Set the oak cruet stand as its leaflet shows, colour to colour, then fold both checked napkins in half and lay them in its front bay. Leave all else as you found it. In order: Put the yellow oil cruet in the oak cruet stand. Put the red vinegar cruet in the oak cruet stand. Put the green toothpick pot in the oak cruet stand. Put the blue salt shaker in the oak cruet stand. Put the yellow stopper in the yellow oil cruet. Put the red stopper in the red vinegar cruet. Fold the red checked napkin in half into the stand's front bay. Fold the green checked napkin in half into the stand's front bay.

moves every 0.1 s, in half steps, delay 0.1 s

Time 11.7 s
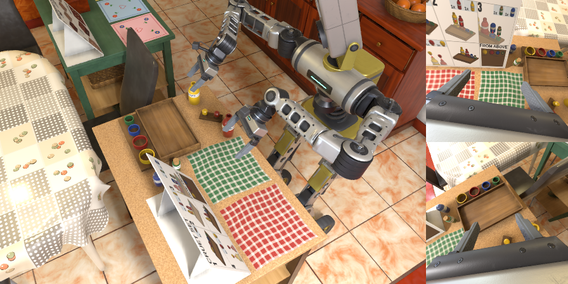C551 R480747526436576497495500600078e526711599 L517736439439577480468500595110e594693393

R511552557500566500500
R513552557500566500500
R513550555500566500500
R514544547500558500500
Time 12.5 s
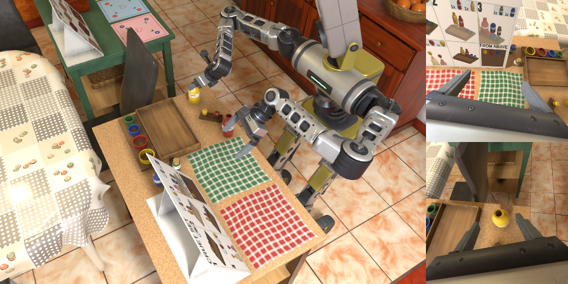C551 R485766546453576545569500572078e521716593 L517736439439577480468500595110e594693393

hold
hold
hold
hold
R494522503
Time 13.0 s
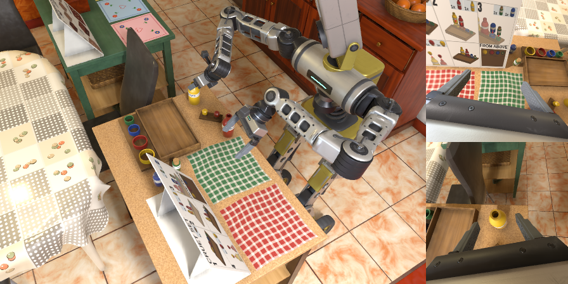C551 R485766547454576546571500570078e521716593 L517736439439577480468500595110e594693393

R489544507
R487564513e500508498
R485572515e498508496
R485562513
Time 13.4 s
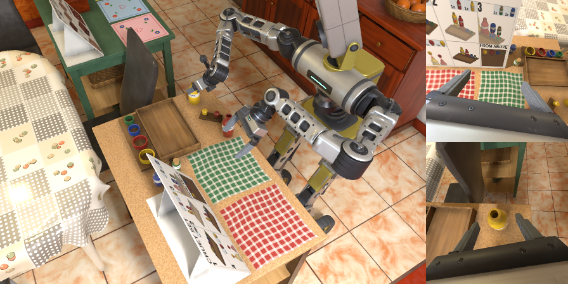C551 R483777549455576546571500570078e521718593 L517736439439577480468500595110e594693393

R489546511
R491530511
R491520509
hold
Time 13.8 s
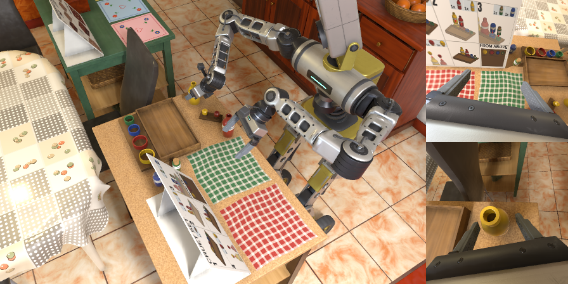C551 R480786552454576546571500570078e521720592 L517736439439577480468500595110e594693393

R498502502
R500500500
R500500500500502500460
R500500500500502500460
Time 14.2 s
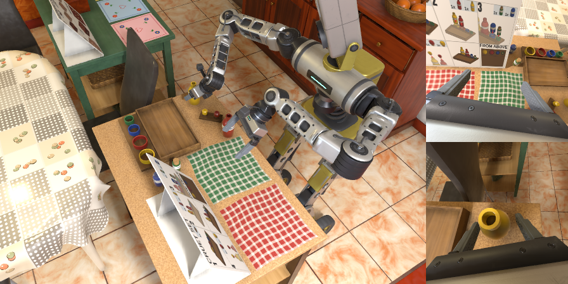C551 R479787552454576546571500570076e521720592 L517736439439577480468500595110e594693393

R500500500500500500460
R500500500500500500490
R500488498500500500490
R498464496500498500490
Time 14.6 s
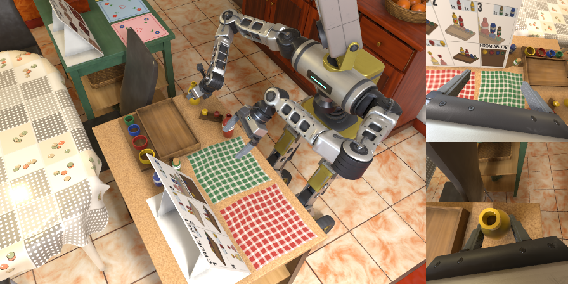C551 R480786552455576546571500570051e521720592 L517736439439577480468500595110e594693393

R488444479500492500500
R471440449500482500500
R457450420500472500500
R449466405500466500500
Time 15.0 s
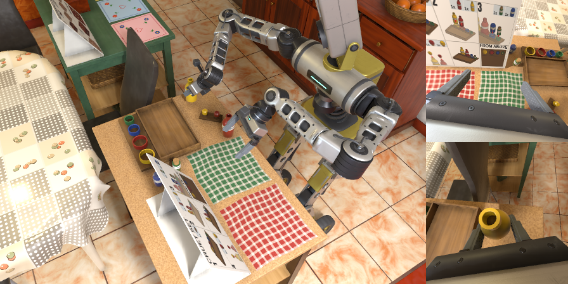C551 R474775542450577540562500578051e518719589 L517736439439577480468500595110e594693393

R447480399500464500500e461506442
R445492396500464502500e462502436
R445498396500464502500
R445500396500464500500
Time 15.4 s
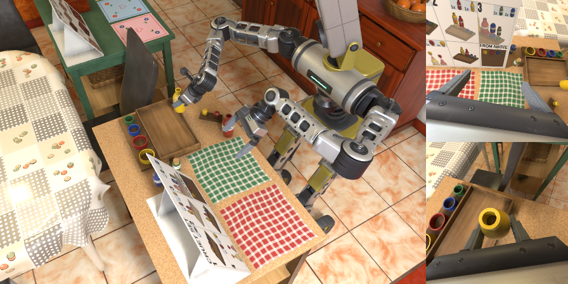C551 R462772520441577526539500592051e509720576 L517736439439577480468500595110e594693393

R445498396500464500500
R447498397498462502500
R447500397498462502500
R447498397500464500500e484498436
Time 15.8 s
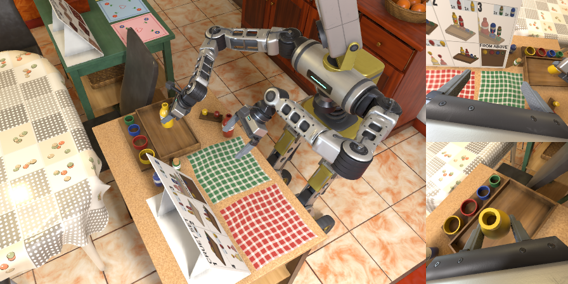C551 R450772498436577509513500599051e505722562 L517736439439577480468500595110e594693393

R448498395500464500500e486498430
R450498395498462502500e490502431
R453500403498464502500e494502433
R458502414500470502500e498500434
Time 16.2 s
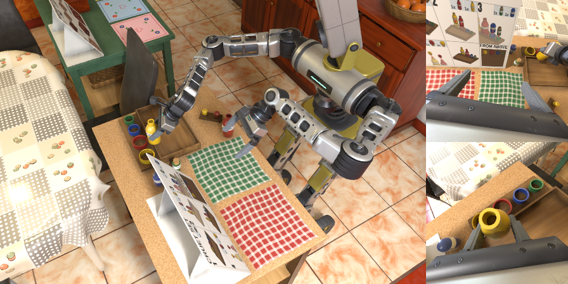C551 R439772476437577491486500599051e502722546 L517736439439577480468500595110e594693393

R468506435500478502500
R481516462500486500500
R491518485498494500500
hold
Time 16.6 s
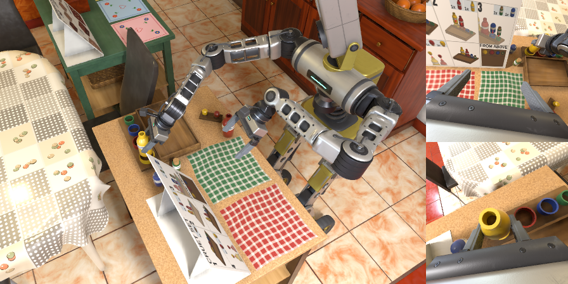C551 R435775466438577484475500597051e503723538 L517736439439577480468500595110e594693393

hold
hold
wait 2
R504510500
R506520499
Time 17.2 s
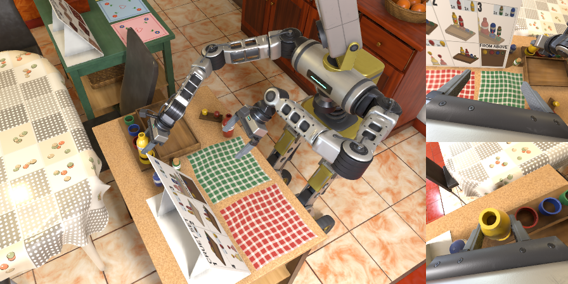C551 R435776466438576484475500597051e503724538 L517736439439577480468500595110e594693392

R504528498
R502528500
R500524500
R500520500
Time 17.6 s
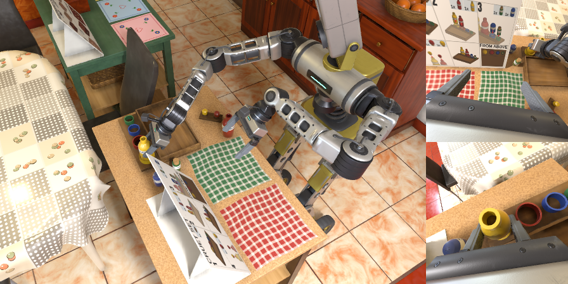C551 R435782466437576484475500597051e503727537 L517736439439577480468500595110e594693393

hold
R502504500
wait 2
R500504500500500498514
R500504500500500498512
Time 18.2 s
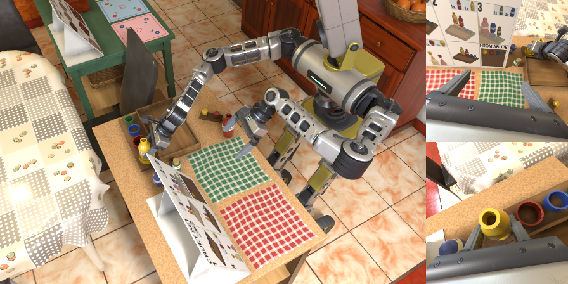C551 R435783466438576484475500597060e503727537 L517736439439577480468500595110e594693392

hold
R500500500
R508488503
R520470506
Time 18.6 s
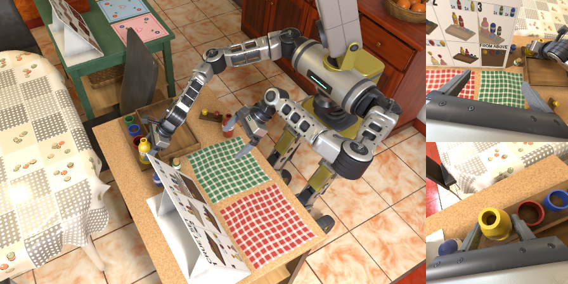C551 R436783466438577484475500597063e503727537 L517736439439577480468500595110e594693393

R537448512500492502515
R558436520500480500500e493468570
R572444529500462500500e499468592
R581466536502442500500e512476612
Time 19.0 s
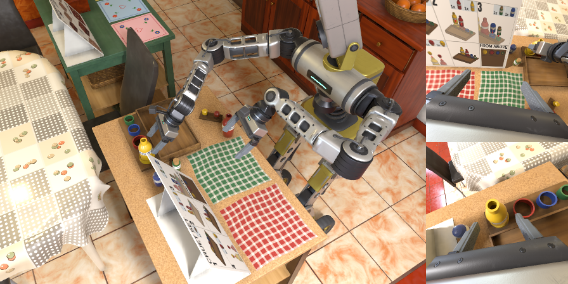C551 R447771470440576475461500592078e503721552 L517736439439577480469500595110e594693392

R587484540502428498500e523480617
R588490542500424498500
R588492542500424500500
R590492543500424500500
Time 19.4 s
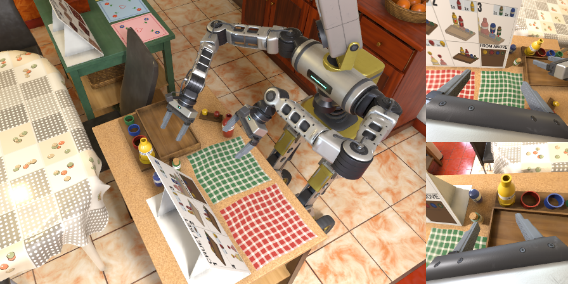C551 R466768479462577448419499559078e509718575 L517736439439577480469500595110e594693392

R592492545500422498500
R592494547500422498500
R592494549498424500500
R592496549498424500500
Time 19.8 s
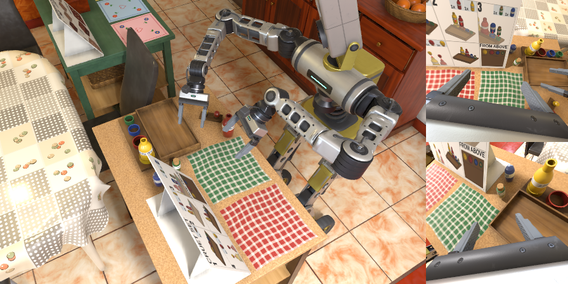C551 R486766489495577436400499507078e518715589 L517736439439577480469500595110e594693392

R592496551500422498500
R591498553500422498500
R586498552500428498500
R578500549500434500500
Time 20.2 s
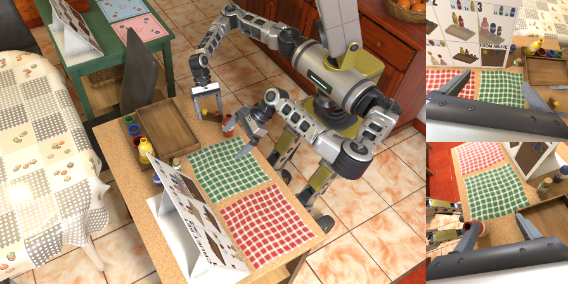C551 R505765500530577443411500454078e522715594 L517736439439577480468500595110e594693392

R561500540500448500500
R542500526500464498500
R523500514500480498500
R509500507
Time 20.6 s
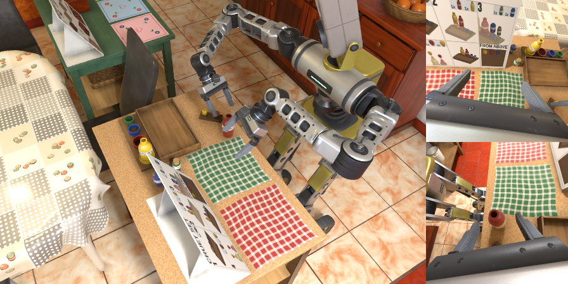C551 R515765506545577454428500431078e523715595 L517736439439577480468500595110e594693392

R502500502500498500500
hold
hold
hold
R505522494
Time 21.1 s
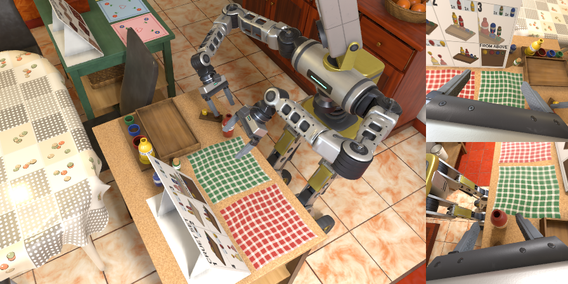C551 R515765506545577454429500430078e523715595 L517736439439577480468500595110e594693392

R509546491
R513568487
R513576485e486516483
R513566485e486512483
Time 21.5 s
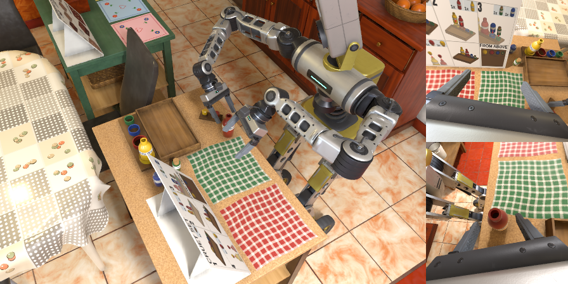C551 R518778503545576454429500430078e520718592 L517736439439577480468500595110e594693393

R511546487
R513530489
R511522491
hold
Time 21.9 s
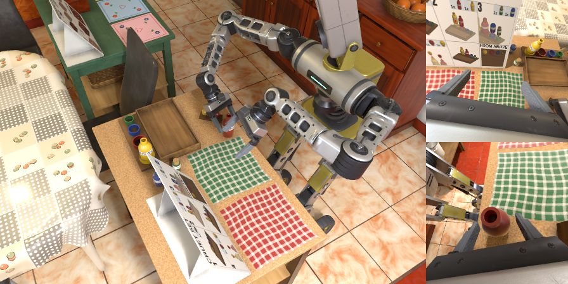C551 R520786501545577454429500430078e519720590 L517736439439577480468500595110e594693393

hold
R500500500
R500500500500500500460
R500500500500500500460
R500500500500500500460
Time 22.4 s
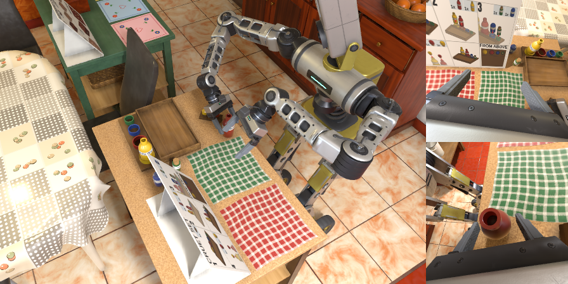C551 R520787501545577454429500430058e518720590 L517736439439577480468500595110e594693393

R500500500500500500460
R500500500500500500490
R500500500500500500490
R498486500500500500490
R494464499500502500500
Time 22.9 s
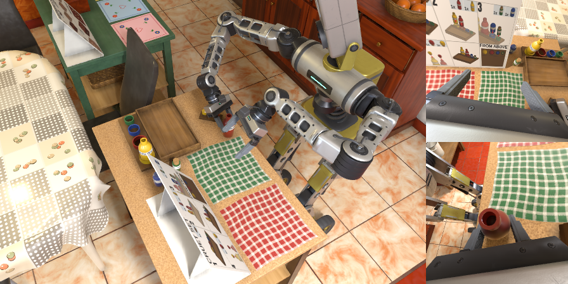C551 R520786501545577454429500430050e519720590 L517736439439577480468500595110e594693393

R476448494500512500500
R451450487500524500500
R429460481500534500500
R423472481500538500500
